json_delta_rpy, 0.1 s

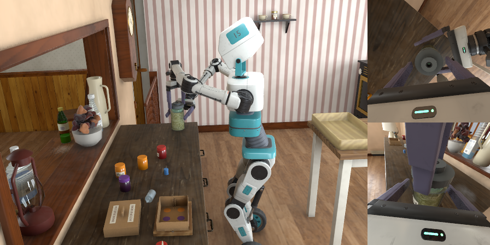R 488 -26 94, 32 87 -37, 94 -34 0, 128. L 482 -44 171, 0 0 -100, -57 -82 0, 112. Base. Camera 8 2053 837, 19 -92 -35, -98 -18 -5

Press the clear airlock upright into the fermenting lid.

{}
